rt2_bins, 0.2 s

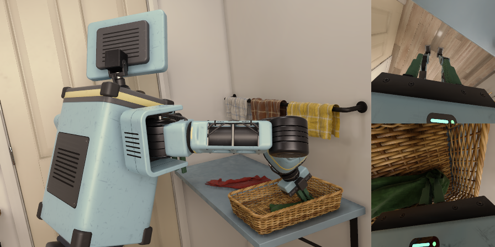R 549 -410 834, 45 -19 -87, 80 -34 49, 6. L 346 49 942, 1 0 -100, -12 -99 0, 49. Base. Camera -435 -911 1352, 65 74 -17, 73 -67 -13

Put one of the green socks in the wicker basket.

0 125 129 132 128 128 128 203 128 128 128 128 128 128 141 128 128 128
